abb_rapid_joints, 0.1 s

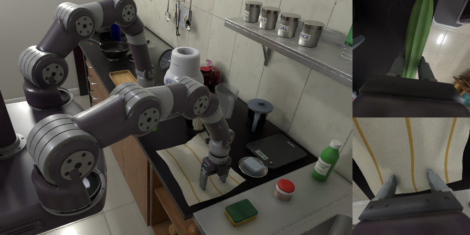R joints -15 80 8 59 0 33 105, 540 -61 13, 0 0 -100, 100 -1 0, 80. L joints 21 47 27 89 1 18 68, 426 330 91, -1 -1 -100, -100 0 1, 39. Torso joints 881. Base. Camera 56 -612 789, 40 72 -57, 89 -45 6
T_ROB_R: MoveAbsJ [-14.8,79.9,7.6,59.1,-0.1,33.3,105.3], vmax, fine, tool0;
T_ROB_R: g_MoveTo 80.0;
T_ROB_L: MoveAbsJ [21.2,47.0,26.7,89.2,0.8,17.5,68.0], vmax, fine, tool0;
T_ROB_L: g_MoveTo 38.6;
Set_torso [881.2];
Set_base [0.0,0.0,0.0];

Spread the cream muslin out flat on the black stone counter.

T_ROB_R: MoveAbsJ [-14.9,80.2,7.7,58.9,-0.5,33.0,105.7], vmax, fine, tool0;
T_ROB_L: MoveAbsJ [23.9,51.9,24.9,83.8,0.7,19.8,65.5], vmax, fine, tool0;
T_ROB_L: g_MoveTo 32.8;
Set_base [-0.1,-0.1,0.0];
